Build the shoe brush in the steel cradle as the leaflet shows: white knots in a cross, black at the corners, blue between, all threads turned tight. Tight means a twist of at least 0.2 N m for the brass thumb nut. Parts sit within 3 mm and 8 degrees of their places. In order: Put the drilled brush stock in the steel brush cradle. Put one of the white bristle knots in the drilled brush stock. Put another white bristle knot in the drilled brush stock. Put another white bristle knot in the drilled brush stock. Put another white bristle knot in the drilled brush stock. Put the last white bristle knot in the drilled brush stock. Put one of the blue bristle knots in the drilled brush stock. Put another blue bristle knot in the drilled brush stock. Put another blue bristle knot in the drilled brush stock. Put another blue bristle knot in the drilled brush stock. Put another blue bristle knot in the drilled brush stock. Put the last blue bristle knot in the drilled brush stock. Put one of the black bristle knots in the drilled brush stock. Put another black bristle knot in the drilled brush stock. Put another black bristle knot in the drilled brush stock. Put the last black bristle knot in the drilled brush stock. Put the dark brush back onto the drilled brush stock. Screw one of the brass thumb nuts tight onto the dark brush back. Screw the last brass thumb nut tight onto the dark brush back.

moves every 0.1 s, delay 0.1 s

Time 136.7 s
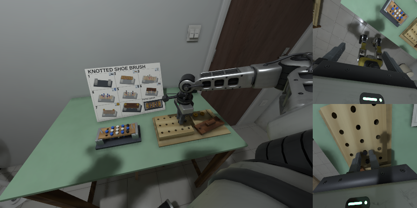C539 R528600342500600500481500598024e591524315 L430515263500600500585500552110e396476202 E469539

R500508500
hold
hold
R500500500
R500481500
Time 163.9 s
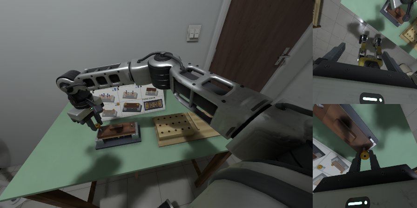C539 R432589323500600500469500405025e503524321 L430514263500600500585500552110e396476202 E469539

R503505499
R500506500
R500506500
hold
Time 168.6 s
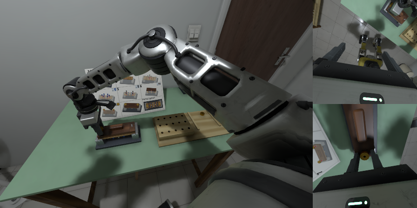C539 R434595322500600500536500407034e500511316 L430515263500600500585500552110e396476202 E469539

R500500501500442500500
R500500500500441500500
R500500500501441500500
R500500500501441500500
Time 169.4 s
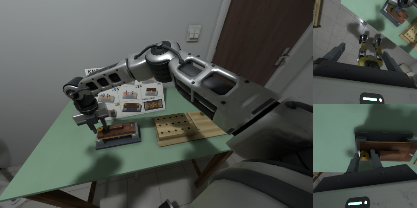C539 R434595322500600500590500544034e503518320 L430515263500600500585500552110e396476202 E469539

R500500500500441500500
R500500500500441500500
R500500500500441500500e501503501
R500501500500441500500
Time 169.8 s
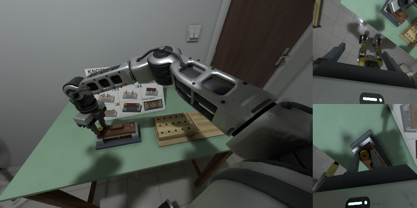C539 R434594322500600500510500599034e503521321 L430515263500600500585500552110e396476202 E469539

R499500500500441500500
R500500500500441500500
R500500500500441500500
R500500500500442500500
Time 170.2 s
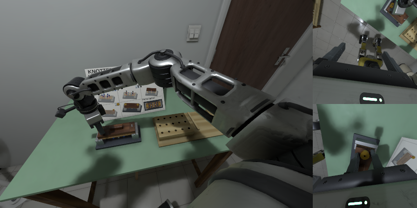C539 R434595322500600500428500570034e504523321 L430515263500600500585500552110e396476202 E469539

R500500500500442500500
R500500500500441500500
R500500500500441500500
R500500500500441500500e499501500
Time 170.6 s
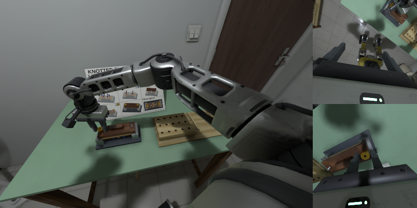C539 R434595322500600500401500488034e505525322 L430515263500600500585500552110e396476202 E469539

R500500500500441500500
R500500500500444500500
R500501500500460500500
R500500500500477500466
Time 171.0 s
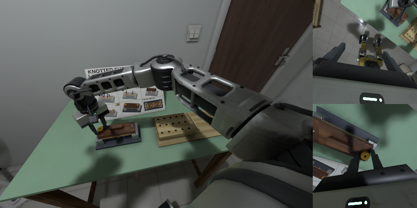C539 R434595322500600500437500423034e505526322 L430515263500600500585500552110e396476202 E469539

R500500500500490500500
R500500500500497500500
hold
hold
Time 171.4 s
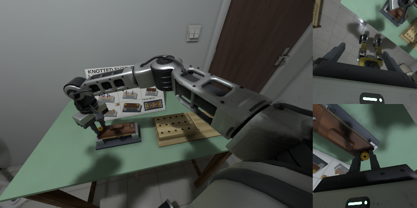C539 R434595322500600499455499411025e505526322 L430515263500600500585500552110e396476202 E469539

hold
R500500500500525500500
R500500500500550500500
R500500500500558500500
R501500500500559500500e498493499
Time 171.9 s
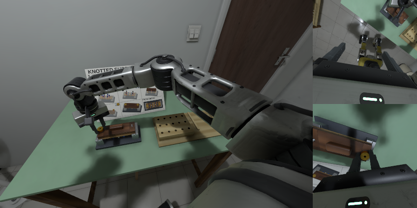C539 R434595322500600500426499433025e505526322 L430515263500600500585500552110e396476202 E469539

R501500501500559500500
R501500501500559500500
R501500501500559500500
R501500501500559500500
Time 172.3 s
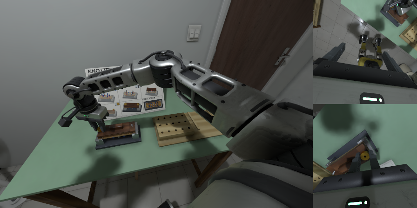C539 R434594322499600500401499516025e504523321 L430514263500600500585500552110e396476202 E469539

R502500501500559500500
R502500501500560500500
R502501501499560499500
R502501501499559499500
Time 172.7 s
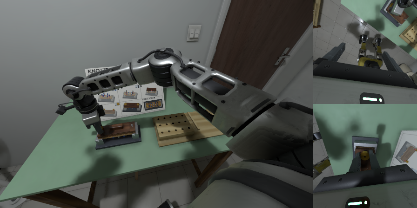C539 R433594322499600500451499587025e504522321 L430514263500600500585500552110e396476202 E469539

R502500500500559500500e497491498
R502500500500559500500
R502500500500559499500
R502500500500559499500
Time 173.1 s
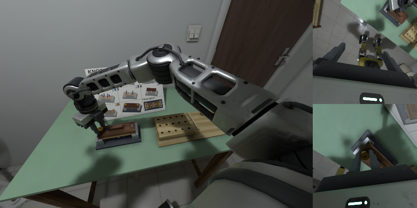C539 R433595322499600500548500588025e503519320 L430515263500600500585500552110e396476202 E469539

R502500500500559499500
R502500499499559499500
R502500499499559500500
R501500499500559500500
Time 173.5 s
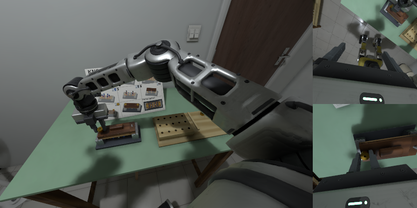C539 R434595322500600500599500517025e502517319 L430515263500600500585500552110e396476202 E469539

R501500499500559500500
R501500499499559500500e496492496
R501500499499559500500
R500500499500556500500
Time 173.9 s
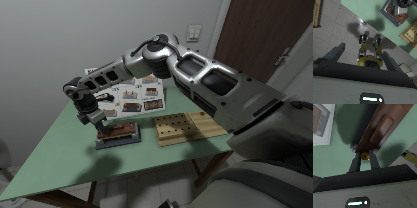C539 R434595322500600500575500434025e501514318 L430515263500600500585500552110e396476202 E469539

R500500499500540500500
R500500500500523500510
R500500500500510500509
hold
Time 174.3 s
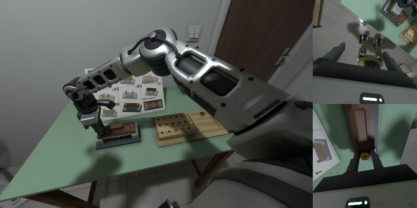C539 R434595322500600500532500405035e500512316 L430515263500600500585500552110e396476202 E469539

hold
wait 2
R500500500500475500500
R500500500500450500500
R500500500500442500500
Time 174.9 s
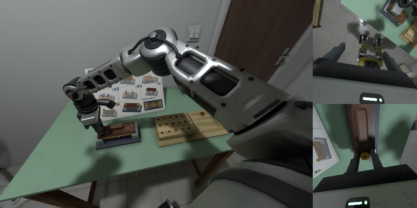C539 R434595322500600500545500411034e500512317 L430515263500600500585500552110e396476202 E469539

R500500500500442500500
R500500500500441500500
R500501500500441500500
R500500500500441500500
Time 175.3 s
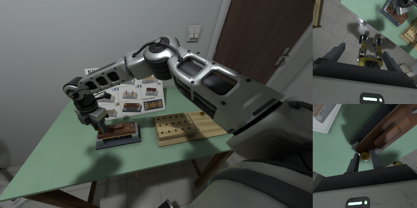C539 R434595322500600500598500479034e502516319 L430515263500600500585500552110e396476202 E469539

R501500500501441500500e502503502
R500500500501441500500
R500500500500441500500
R500500501500441500500
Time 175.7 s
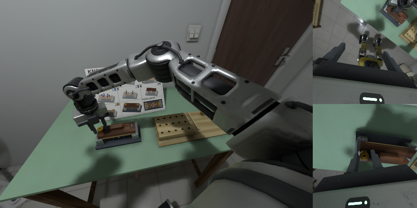C539 R434595322500600501578500563034e503518320 L430515263500600500585500552110e396476202 E469539

R500500500500441500500
R499500499500441500500
R500500500500442500500
R500500501500442500500
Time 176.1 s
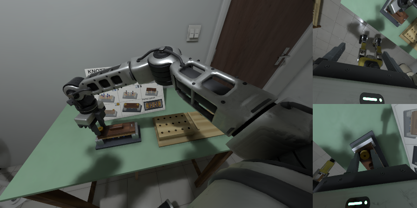C539 R434595322500600500499500600034e504521321 L430515263500600500585500552110e396476202 E469539

R500500500500441500500
R500500500500441500500e499500500
R500501500500441500500
R500500500500441500500
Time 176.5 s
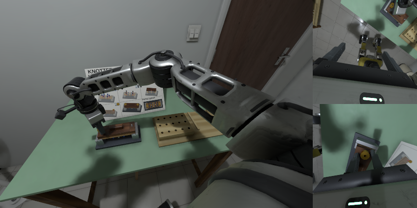C539 R434595322500600500429500570034e504523321 L430515263500600500585500552110e396476202 E469539

R501500500500441500500
R500500500500441500500
R500500500500441500500
R500500500500441500500
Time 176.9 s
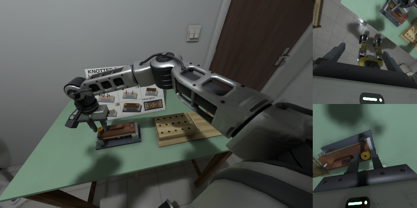C539 R434595322500600500403500477034e505525322 L430515263500600500585500552110e396476202 E469539

R500500500500444500500
R500500500500460500500
R500500500501477500466
R500500500501490500500
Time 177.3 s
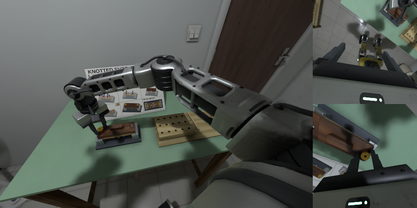C539 R434595322500600499443499418034e505526322 L430515263500600500585500552110e396476202 E469539

hold
R500500500
hold
hold
R500500500500525500500
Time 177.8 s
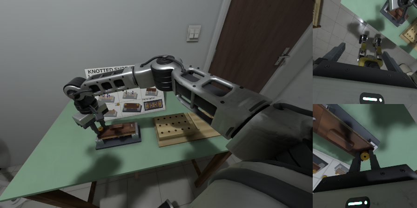C539 R434595322500600500454500411025e505526322 L430515263500600500585500552110e396476202 E469539

R500500500500550500500
R500500500500558500500e499495499
R500500500500558500500
R501500500500559500500
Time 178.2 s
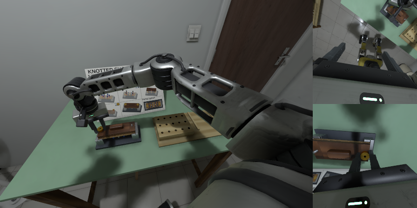C539 R434594322500600500408500461025e505525322 L430515263500600500585500552110e396476202 E469539

R501500500499559500500
R501500501499559500500
R501500501500559500500
R502500501500559500500e498492499
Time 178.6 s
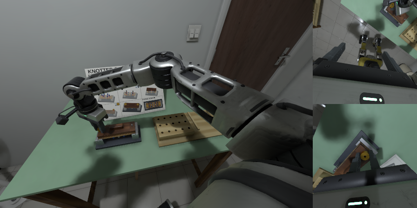C539 R433594322499600500412500548025e504524321 L430514263500600500585500552110e396476202 E469539

R502500501500559500500
R502500501500559499500
R502501500500559499500
R502500500500559499500
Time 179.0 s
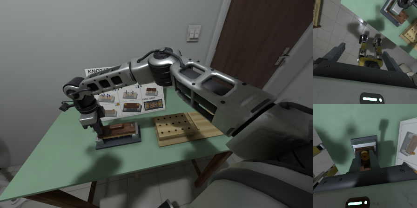C539 R433595322499600500483500598025e504521321 L430515263500600500585500552110e396476202 E469539

R502500500500559499500
R502500500500559500500
R502500500500559500500
R502500499499559500500e498493498
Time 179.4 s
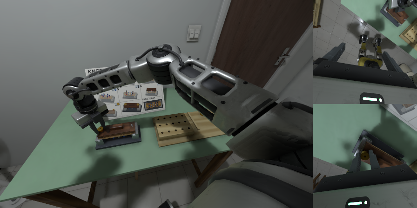C539 R433595322499600501557500582025e503520320 L430515263500600500585500552110e396476202 E469539

R502501499499559500500
R502501499499559499500
R502500499499559500500
R501500499500559500500
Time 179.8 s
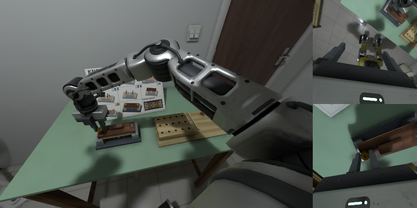C539 R434595322500600500600500495025e502517319 L430515263500600500585500552110e396476202 E469539

R501500499499559499500
R501500499499559500500e496490495
R500500499500556500500
R500500499500541500500
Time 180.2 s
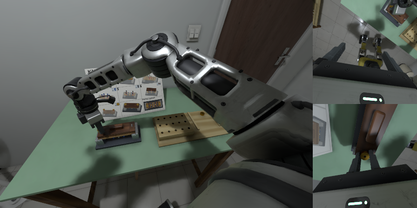C539 R434595322500600500559500419025e501513317 L430515263500600500585500552110e396476202 E469539

R500500499500523500510
R500500500500510500509
hold
hold
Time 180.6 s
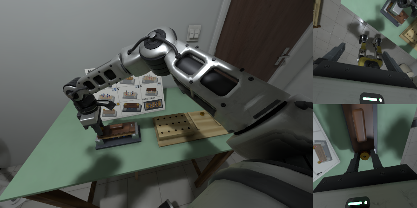C539 R434595322500600500530500405034e500512316 L430515263500600500585500552110e396476202 E469539

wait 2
R500500500500475500500
R500500500500450500500
R500500500500442500500
R500500500500441500500
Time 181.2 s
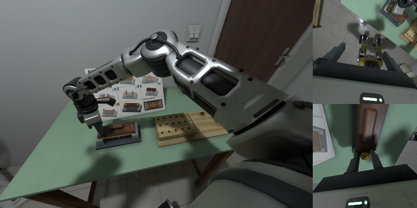C539 R434595322500600500563500422034e501513317 L430515263500600500585500552110e396476202 E469539

R500500500500441500500
R500501500500441500500
R500500500500441500500
R500500500500441500500
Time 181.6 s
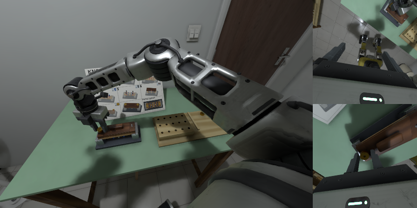C539 R434595322500600500600500501034e502517319 L430515263500600500585500552110e396476202 E469539

R500500500500441500500
R500500500501441500500
R500500500500441500500
R500500500500441500500e502502501
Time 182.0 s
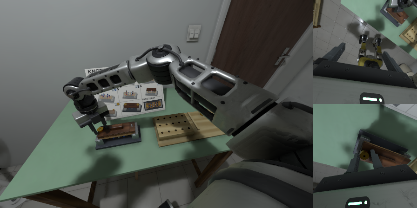C539 R434595322500600500562500579034e503520320 L430515263500600500585500552110e396476202 E469539

R500501500500442500500
R500500500500441500500
R500500500500441500500
R500500500500441500500
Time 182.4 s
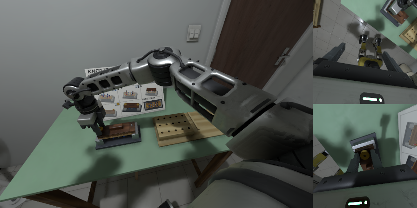C539 R434595322500600500477500597034e504522321 L430514263500600500585500552110e396476202 E469539

R500500500500441500500
R500500500500441500500
R500500500500441500500
R500500500500441500500
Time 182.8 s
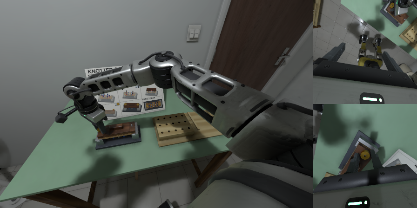C539 R434595322500600500409500542034e504524321 L430514263500600500585500552110e396476202 E469539

R500500500500442500500
R500500500500442500500e499501500
R500500500500441500500
R500500500500444500500
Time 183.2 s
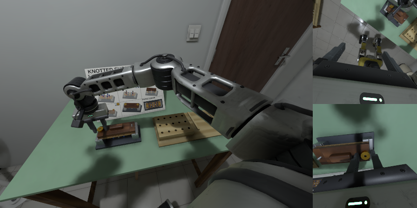C539 R434595322500600500410500456034e505525322 L430514263500600500585500552110e396476202 E469539

R500500500500459500500
R500500500500477500466
R500500500500490500500
hold
